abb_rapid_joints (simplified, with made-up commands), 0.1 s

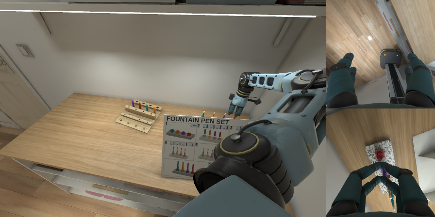R joints 48 112 -84 70 -63 65 24, 188 -722 133, 0 -1 -100, -32 95 -1, 0, tips 19 -5 130, 19 5 130, -19 6 130, -19 -5 131. L joints 116 42 -101 86 -71 98 -47, 508 217 340, 0 0 -100, 0 -100 0, 112, tips 19 66 131, 19 -66 131, -19 -66 131, -19 66 131. Torso joints 726. Base. Head -46 41. Camera 110 -56 635, 52 -54 -66, -72 -70 0
T_ROB_R: MoveAbsJ [48.4,112.1,-84.3,70.4,-63.0,64.7,24.2], v10, fine, tool0;
T_ROB_R: g_MoveTo 0.0;
T_ROB_R: Set_thumb [18.6,-4.9,130.0];
T_ROB_R: Set_index [18.6,5.0,130.3];
T_ROB_R: Set_middle [-18.6,6.1,130.4];
T_ROB_R: Set_ring [-18.6,-5.4,130.6];
T_ROB_L: MoveAbsJ [116.4,42.2,-101.0,86.0,-71.1,98.4,-46.7], v10, fine, tool0;
T_ROB_L: g_MoveTo 111.7;
T_ROB_L: Set_thumb [18.6,66.1,131.0];
T_ROB_L: Set_index [18.6,-66.1,131.0];
T_ROB_L: Set_middle [-18.6,-66.1,131.0];
T_ROB_L: Set_ring [-18.6,66.1,131.0];
Set_torso [726.4];
Set_base [0.0,0.0,0.0];
Set_head [-45.8,41.3];

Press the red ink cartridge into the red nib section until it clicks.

T_ROB_R: MoveAbsJ [48.8,111.1,-85.9,69.7,-61.8,63.7,23.2], v80, fine, tool0;
T_ROB_R: g_MoveTo 0.2;
T_ROB_R: Set_thumb [18.6,0.5,128.4];
T_ROB_R: Set_index [18.6,-5.7,126.5];
T_ROB_R: Set_middle [-18.6,-2.0,126.5];
T_ROB_R: Set_ring [-18.6,3.5,127.1];
T_ROB_L: MoveAbsJ [116.4,41.7,-100.9,85.6,-71.0,98.5,-46.6], v20, fine, tool0;
Set_torso [725.4];
Set_base [0.1,0.0,0.0];
Set_head [-45.7,41.3];
